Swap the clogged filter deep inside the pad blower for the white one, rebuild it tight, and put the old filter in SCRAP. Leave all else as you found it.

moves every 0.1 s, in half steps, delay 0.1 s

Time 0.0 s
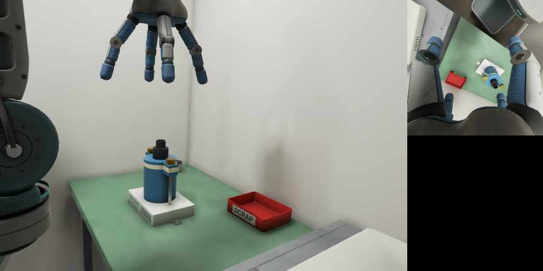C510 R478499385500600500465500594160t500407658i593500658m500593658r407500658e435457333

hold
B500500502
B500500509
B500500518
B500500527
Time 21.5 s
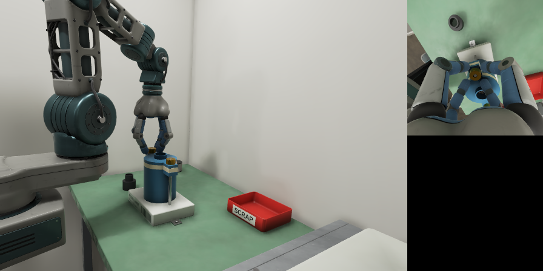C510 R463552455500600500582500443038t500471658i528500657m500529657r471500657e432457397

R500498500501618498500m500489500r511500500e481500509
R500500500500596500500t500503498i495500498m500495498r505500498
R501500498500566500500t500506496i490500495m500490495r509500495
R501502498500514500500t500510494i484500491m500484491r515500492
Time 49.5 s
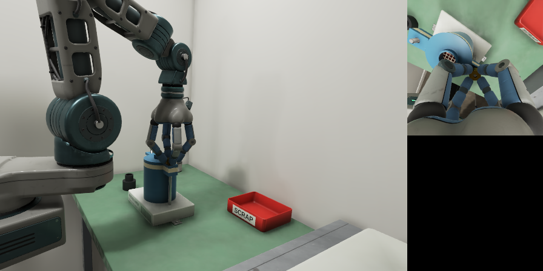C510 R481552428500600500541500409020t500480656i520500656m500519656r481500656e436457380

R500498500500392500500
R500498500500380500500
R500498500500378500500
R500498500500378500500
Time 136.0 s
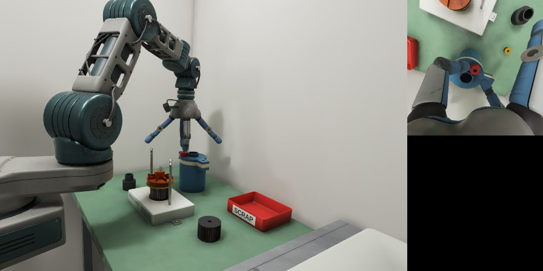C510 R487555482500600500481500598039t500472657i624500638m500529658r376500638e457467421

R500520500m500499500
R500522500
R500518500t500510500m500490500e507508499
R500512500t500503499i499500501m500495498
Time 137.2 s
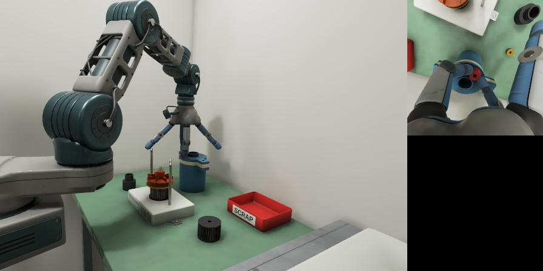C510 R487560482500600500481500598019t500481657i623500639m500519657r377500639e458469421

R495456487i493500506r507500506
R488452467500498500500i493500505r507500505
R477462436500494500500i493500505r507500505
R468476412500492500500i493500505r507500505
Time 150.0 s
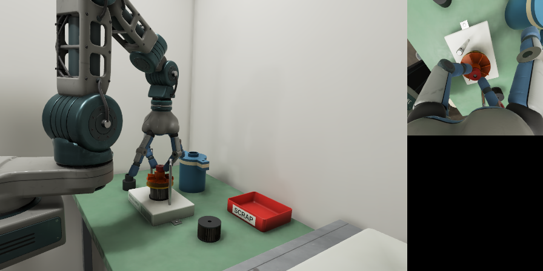C510 R472562442500600500587500451025t500478657i613500647m500522657r387500647e444457389

R501500498500386500500i508500493r492500493
R500500500500384500500i506500495r494500495
R500500500500384500500
R500500500500384500500i502500498r497500498
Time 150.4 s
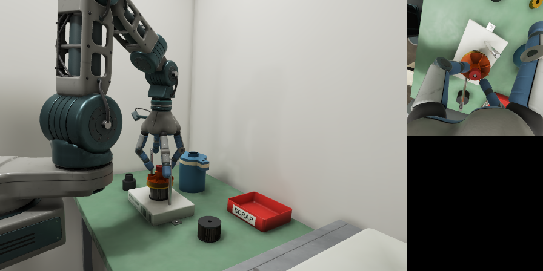C510 R472562442500600500593500538037t500472657i622500640m500528657r378500640e445457388

R500500500500386500500i501500499
R500500500500386500500t500505500i501500499m500494500
R500500500500384500500m500496500
R500500500500388500500t500503499i499500501m500494498r501500501
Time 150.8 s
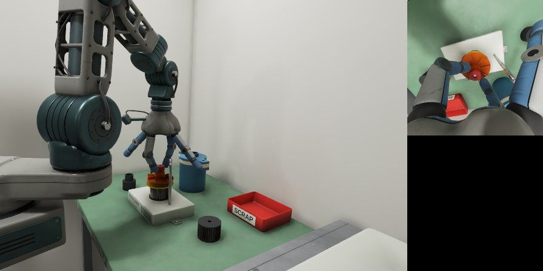C510 R472562441500600500534500594032t500474657i624500638m500526657r376500638e447457387

R500500500500408500500t500503500i501500500m500496500r500500499
R500500500500438500500t500503501m500496501r500500499
R500500500500488500500m500497501r499500499
R500500500500536500500t500504500m500496500
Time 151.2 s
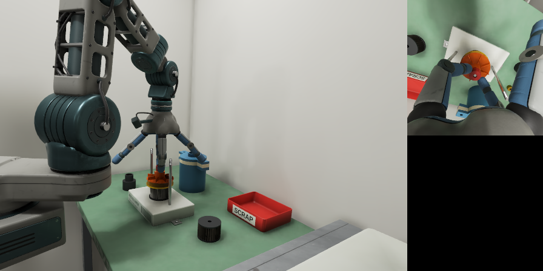C510 R472562442500600500478500598024t500478657i624500638m500521657r376500638e447458386

R500500500500578500500t500502499m500496498
R500500500500604500500t500507497i497500503m500489495r504500504e500500500
R500500500500614500500t500510494i493500506m500483491r507500506
R500500500500616500500t500512494i493500506m500482491
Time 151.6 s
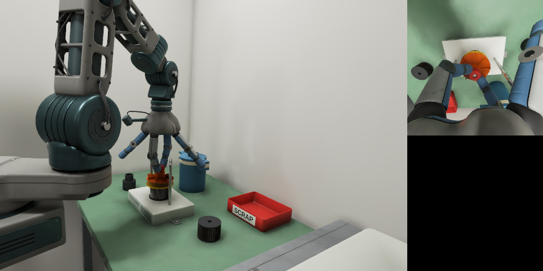C510 R472562442500600500535500593020t500480657i623500639m500519657r377500639e447457386

R500500500500616500500i493500506r507500506
R500498500500616500500i493500505m500482491r507500505
R500498500500616500500i493500505r507500505
R500498500500614500500i493500505r507500505
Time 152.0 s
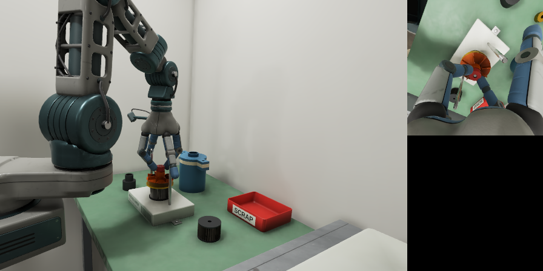C510 R472562441500600500594500535018t500481656i615500646m500518657r385500646e446457387

R500498500500614500500i493500505r507500505
R500498500502612501500t500508496i495500503m500487493r505500503
R500498500500592500500t500503499i501500499m500495498r499500499e496500500
R500498500500562500500t500499500i504500497m500501500r496500497
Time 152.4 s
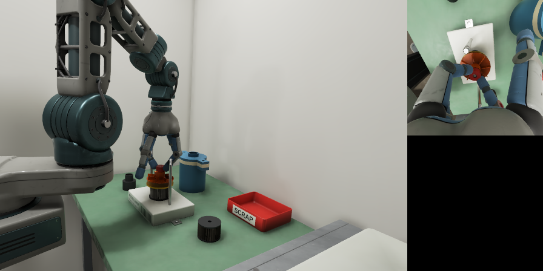C510 R472562441500600500593500464019t500481657i608500651m500518657r392500651e443457389

R500498500500512500500t500497500i505500497m500503500r495500497
R499500502500464500500t500495500m500505500
R500500500500424500500t500492500i507500495m500508500r493500495
R500500500500398500500t500495500i508500493r491500493
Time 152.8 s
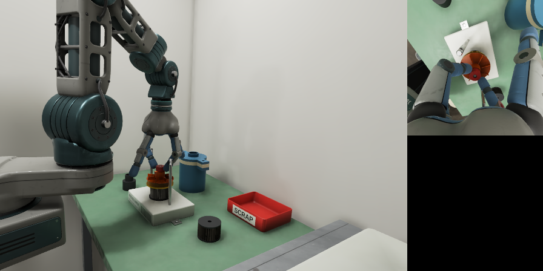C510 R472562442500600500591500458027t500477657i613500648m500523657r387500648e444457389

R501500498500386500500t500497500i508500494m500504500r491500493
R500500500500384500500i507500494r493500494
R500500500500384500500
R500500500500384500500i503500497
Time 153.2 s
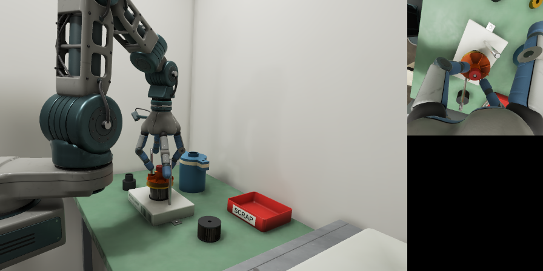C510 R472562442500600500593500537036t500472657i622500640m500528657r378500640e445457388

R500500500500384500500r498500498
R500500500500386500500t500505500m500494500
R500500500500386500500m500497500r499500499
R500500500500390500500t500503499i499500501m500493498r501500501
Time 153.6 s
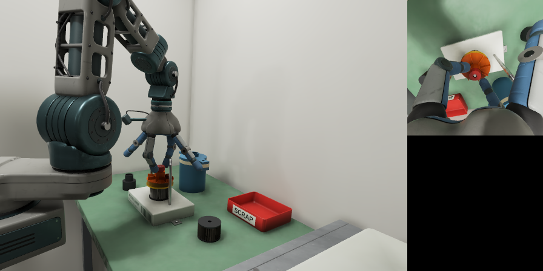C510 R472562441500600500534500594032t500474657i624500638m500525657r376500638e447457387

R500500500500408500500t500503500i500500499m500496500r500500499
R498500499500432500500t500503500m500496500r500500499
R500500500500464500500t500503501i501500499m500497501r499500499
Rt500504501m500496501
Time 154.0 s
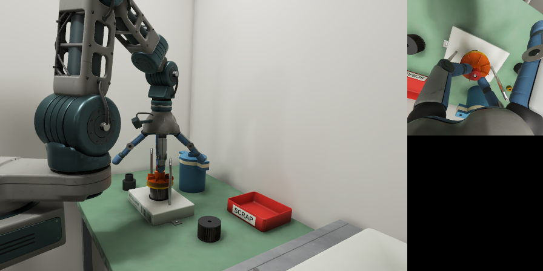C510 R472562442500600500477500597024t500478657i623500639m500521657r377500638e448458386

Rt500504500
Rt500503498i499500501m500494497r502500502
R500500500500504500500t500507496i493500506m500487493r506500506
R500500500498524499500t500510494m500482489
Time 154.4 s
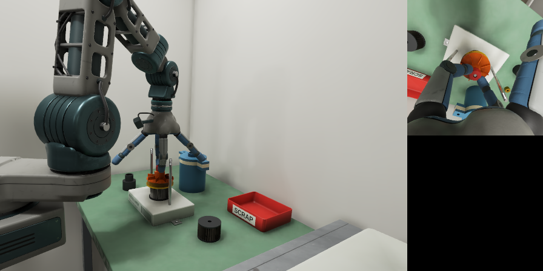C510 R472562442500600500473500596020t500480657i624500638m500519658r376500638e448458386

R500500500498548499500i493500506r507500506
R500498500500578500500t500511495i493500505m500482491r507500505
R500498500500602500500i493500505m500483491r507500505e500500496
R500498500500614500500i493500505r507500505
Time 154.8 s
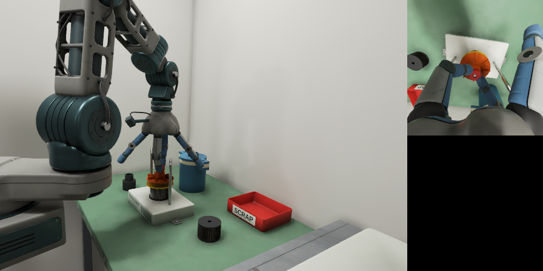C510 R472562442500600500515500599018t500481657i615500645m500518657r385500646e447458387

R498498499500616500500i493500505r507500505
R498498499500616500500i493500505r507500505
R500498500500616500500i493500504r507500504
R500498500500616500500i493500504
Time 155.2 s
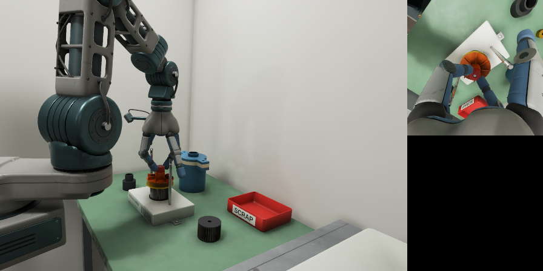C510 R473562441500600500584500554018t500481657i607500651m500518657r393500651e446458387

R500498500500614500500
R500498500501614498500i495500503r504500502
R498498499501612498500t500508496i497500501m500487493
R499498502500592500500t500503499i501500500m500495498r501500500
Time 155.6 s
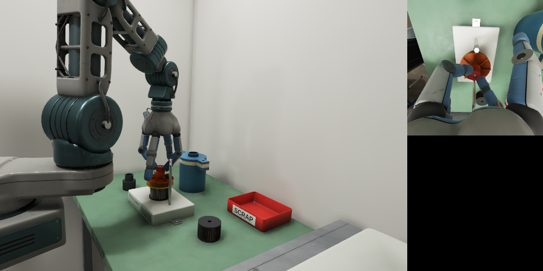C510 R473562441500600500599500484018t500481657i601500654m500518657r397500653e444457388

R500498500500564500500t500499500i503500498m500501500r498500499
R500498500500514500500t500497500m500503500e505498498
R500500500500464500500t500495500m500505500
R500500500500422500500t500492500i511500493m500508499r490500493
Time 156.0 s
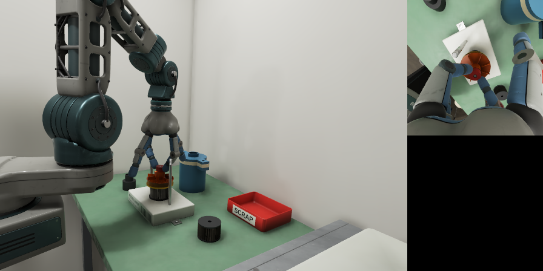C510 R472562442500600500584500446023t500479657i603500653m500521658r396500653e443457389

R500500500500396500500t500494501i514500491m500507500r486500490
R500500500500386500500i514500490m500504500r486500490
R500500500500384500500i512500491r490500493
R500500500500384500500i509500493r494500495
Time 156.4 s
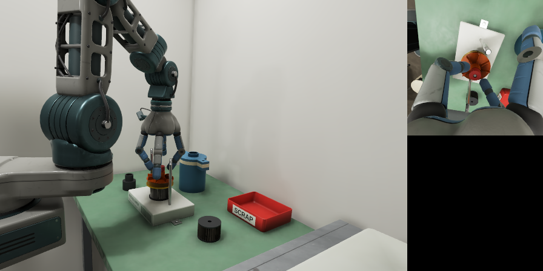C510 R472562441500600500599500517036t500472658i616500645m500528657r383500644e445457388

R500500500500384500500r494500495
R500500500500386500500
R500500500500386500500t500507500i501500499m500495500
R500500500500386500500t500503499m500499499
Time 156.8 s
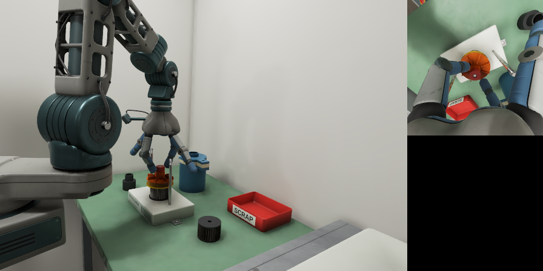C510 R472562442500600500553500585036t500472658i623500639m500528657r377500639e446457387

R500500500500388500500t500506497i499500501m500492497r502500502
R500500500500408500500t500506500i500500499m500496500r499500500
R500500500498436499500t500503501m500495501
R500500500498488499500t500502502i501500499m500499502
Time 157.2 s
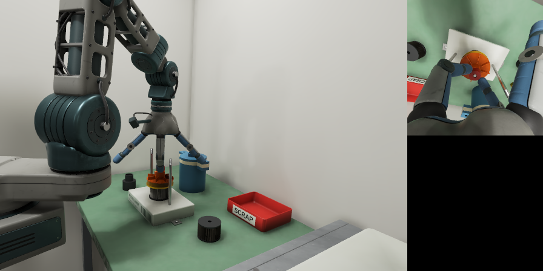C510 R472562442500600501488499599024t500479656i623500639m500522656r377500639e447458386

R500500500500536500500t500497500m500497501
R500500500500578500500t500503499m500498499
R500500500500604500500t500508497i496500503m500491496r502500502
R500500500500614500500t500512495i493500506m500485492r506500505e500500500
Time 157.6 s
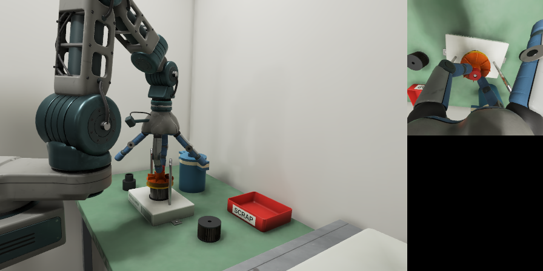C510 R472562441500600500515500599022t500479658i624500638m500521658r376500638e447457387

R500500500500616500500t500512494m500482491r507500506
R500500500500616500500t500512494i493500505m500483491r507500506
R499498502500616500500i493500505r507500505
R500498500500614500500i493500505r507500505
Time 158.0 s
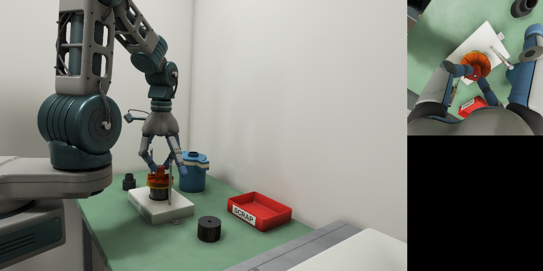C510 R472562441500600499584500554018t500482657i616500644m500519657r383500644e447457387

R500498500502614501500i493500505r507500505
R500498500500616500500i493500505r507500505
R500498500500612500500t500509496i495500503m500487494r505500503
R500498500500592500500t500503499i501500499m500496498r499500499
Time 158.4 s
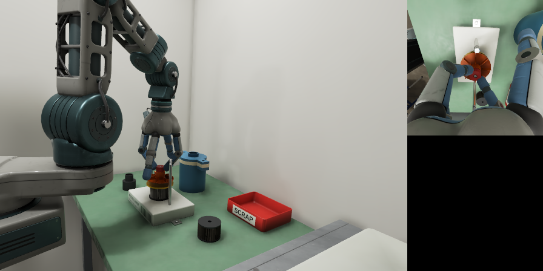C510 R472562441500600500596500473018t500482657i608500650m500519657r391500650e444457388

R500498500501562498500t500499500i505500497m500501500r496500497e498500499
R500500500500512500500t500497500i505500497m500503500r495500497
R500500500500464500500t500495500m500505500
R500500500500422500500t500491500i506500495m500508500r493500495
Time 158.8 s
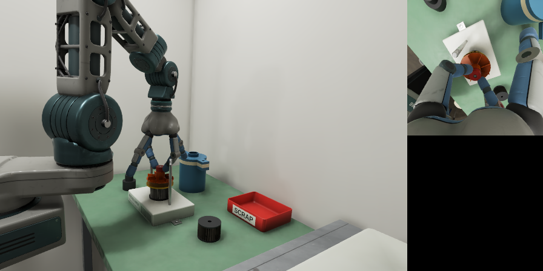C510 R472562442500600500582500443022t500480657i611500648m500521657r389500648e444457389

R500500500500398500500t500493500i509500493m500506500r492500493
R501500498500386500500t500496500i510500493r492500493
R500500500500384500500r493500494
R500500500500384500500i504500496
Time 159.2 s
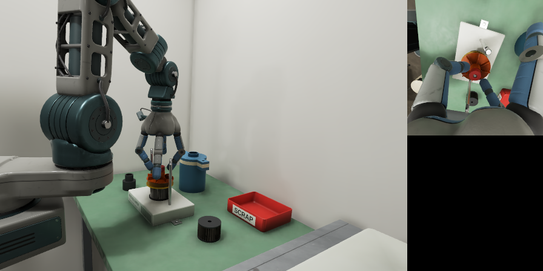C510 R472562441500600500598500517037t500472657i621500641m500528657r380500641e445457388

R500500500500386500500
R500500500500386500500r499500499
R500500500500384500500t500505500i501500499m500495500
R500500500500384500500t500502500m500499500
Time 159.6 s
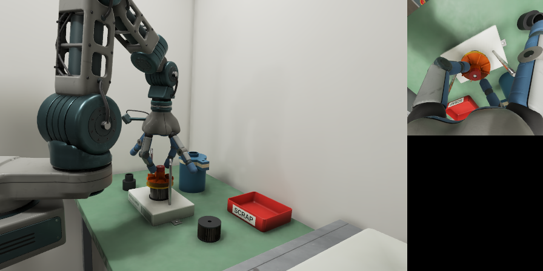C510 R472562441500600500553500585037t500472657i623500639m500528657r376500639e447457387

R500498500500390500500t500504498i499500501m500493497r502500502
R500500500500410500500t500504500i501500499m500496500r499500500
R500500500500438500500
R500500500500486500500i501500499
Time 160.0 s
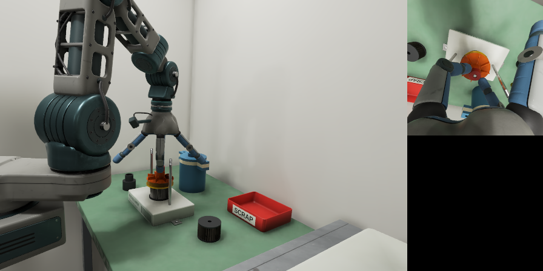C510 R472562441500600500483500599026t500477657i623500639m500522656r377500639e448458386

R500500500500536500500t500504501m500497501
R500500500500578500500t500504500m500496500
R500500500500604500500m500496500e498500499
R499500502500614500500t500504497i498500501m500494497r501500501
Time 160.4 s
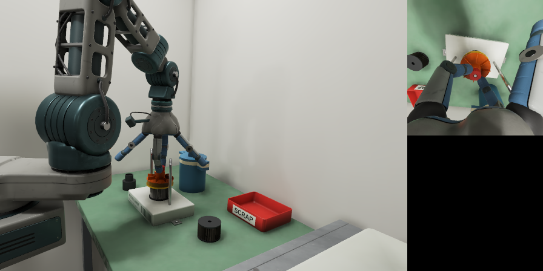C510 R472562441500600500515500599021t500480658i624500638m500520658r376500638e447457387

R500500500500616500500t500508495i495500504m500488493r504500504
R499500502500616500500t500511493i493500506m500483490r507500506
R500500500500614500500i493500505m500484491r507500506
R500498500500614500500t500511495i493500505r507500506
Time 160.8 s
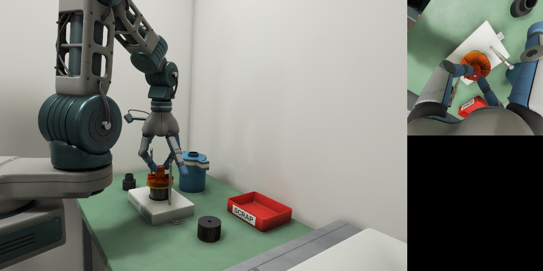C510 R472563441500600500584500554018t500481656i619500642m500519656r380500642e446457387

R500498500500616500500i493500505r507500505e495500502
R500498500500616500500i493500505r507500505
R500498500500612500500t500508496i495500503m500488494r504500503
R499498502500592500500t500503499i501500499m500496498r498500499
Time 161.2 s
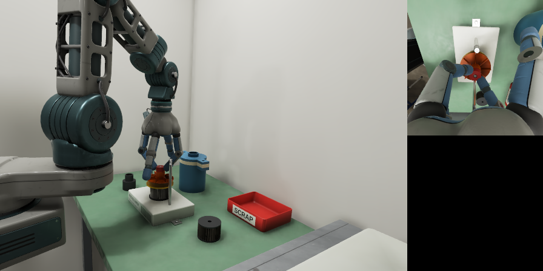C510 R472563441500600500596500473018t500481657i611500648m500518656r388500648e445457388

R500498500500566500500t500499500i504500497m500501500r496500497
R500498500500536500500t500497500i505500497m500503500r496500497
Rt500495500m500504500
Rt500493500i506500496m500507500r495500496
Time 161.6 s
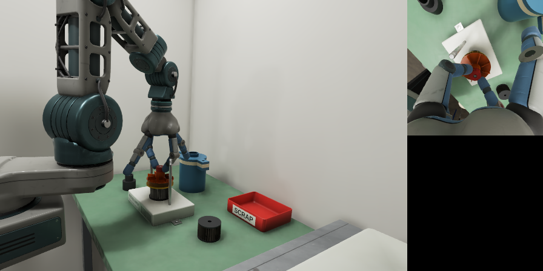C510 R472562442500600500577500437023t500479657i614500646m500521657r385500646e443457389

Ri507500495r494500495
Ri507500494r494500495
R500500500500496500500i505500496r494500495
R500500500500476500500i503500497
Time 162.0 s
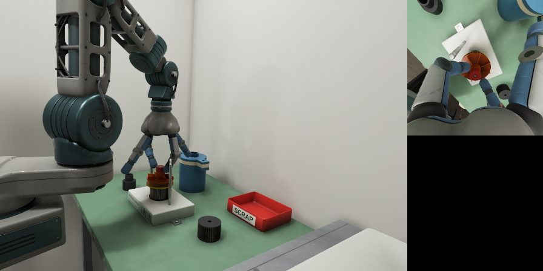C510 R472562442500600500578500437036t500473657i621500641m500527657r380500642e443457389

R500500500500450500500t500499501
R500500500500420500500i501500499
R500500500500398500500r499500499
R501500498500388500500
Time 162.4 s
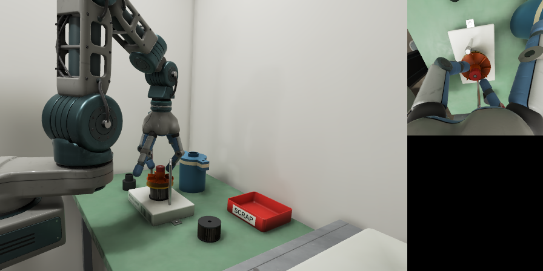C510 R472562442500600500594500467037t500472658i624500638m500528657r377500639e444457389

R500500500500384500500
R500500500500384500500
R500500500500384500500
R500500500500384500500
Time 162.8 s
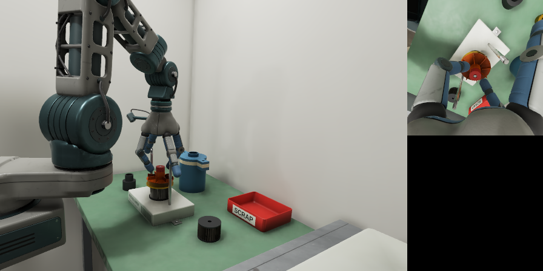C510 R472562441500600500582500557037t500472658i624500638m500528657r376500638e446457387

R500500500500384500500t500507500m500495501
R500500500500384500500t500504499m500498500
R500500500500388500500t500510496i496500503m500487495r502500502
R500500500500408500500t500506500i501500500m500495500r500500499
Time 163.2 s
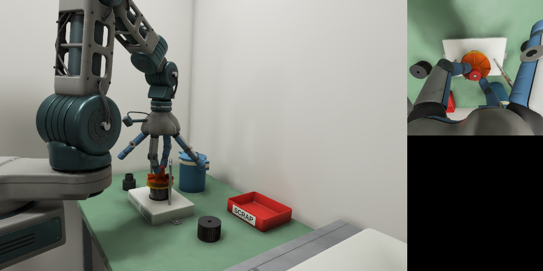C510 R472562441500600500512500599030t500476657i624500638m500525657r376500638e447458387

R500500500500438500500t500503501m500497501
R500500500500486500500t500499500i501500499m500499500r499500499
R500500500500532500500t500508494i496500504m500486492r502500502
R500500500498572499500t500516490i493500506m500475484r506500505e503500499
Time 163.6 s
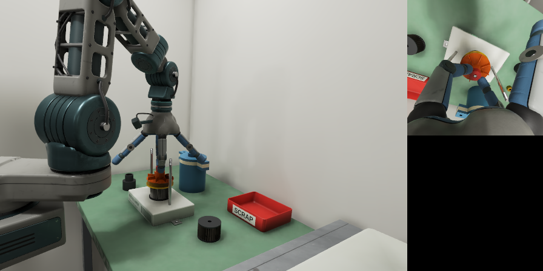C510 R472562441500600500481500598022t500480657i624500638m500520657r376500638e447458386

R500500500498596499500t500517490i493500506m500474483r507500506
R500498500500606500500t500517491i493500505m500474484r507500506
R500498500502606501500i493500505r507500505
R500498500500606500500i493500505r507500505
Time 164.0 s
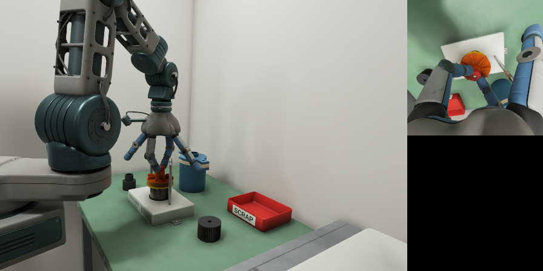C510 R472563442500600500548500588017t500482655i615500645m500518655r383500645e448458387

R500498500500606500500i493500505r507500505
R500498500500608500500i493500505r507500505
R500498500500608500500i493500504r507500505
R500498500500606500500i494500504
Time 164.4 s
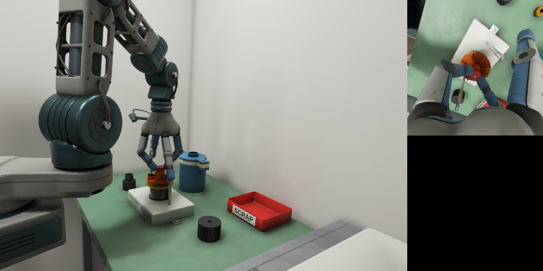C510 R472563441500600500592500538017t500482655i609500650m500518655r390500650e446457388

R500498500500602500500r501500501
R500498500500586500500i496500502r497500498
R500498500500564500500i499500500
R500498500500534500500
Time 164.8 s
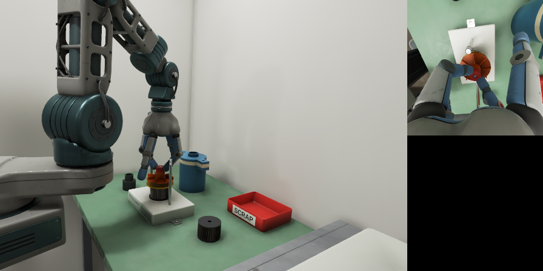C510 R472563442500600500593500464018t500482655i602500654m500518655r393500652e444457389

Ri499500500
R499498497500504500500i497500501
hold
Ri496500502
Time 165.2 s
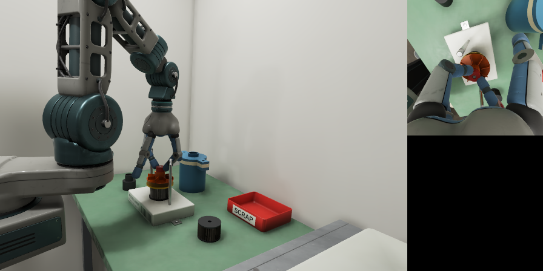C510 R473563442500600500589500454018t500482655i600500655m500518655r391500651e444457389

hold
R498498495500510500500
R498498495500522500500e502500494
R498498495497528501500
